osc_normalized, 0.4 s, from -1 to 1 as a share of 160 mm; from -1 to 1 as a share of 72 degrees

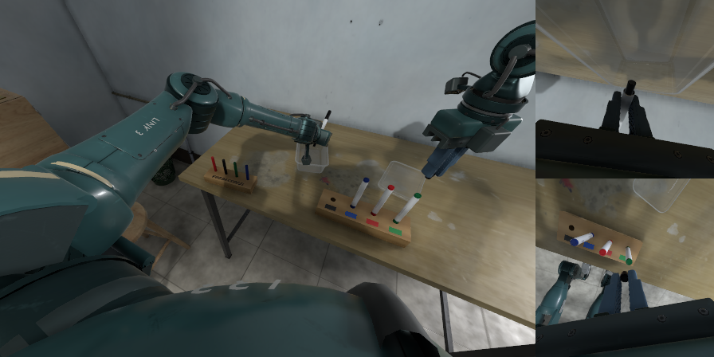R 511 -133 222, -1 0 -100, 56 -83 0, 12. L 737 148 79, 82 -6 -57, 8 100 0, 13. Base. Camera 102 36 495, 62 31 -72, 45 -89 0

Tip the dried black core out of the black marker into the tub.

[0.000, 0.000, 0.000, 0.000, 0.000, 0.000, 1.00, -0.007, 0.004, -0.038, -0.013, -0.151, 0.002, 1.00, 0.000, 0.000, 0.000]
